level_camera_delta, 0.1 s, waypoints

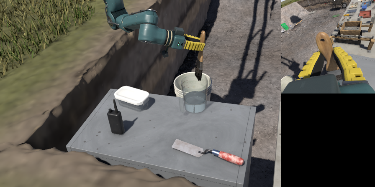R 173 615 1182, 92 37 13, 14 0 -99, 23. Base. Camera 938, -7 57 82, 99 13 0

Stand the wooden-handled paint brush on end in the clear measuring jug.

R502540500499500500481
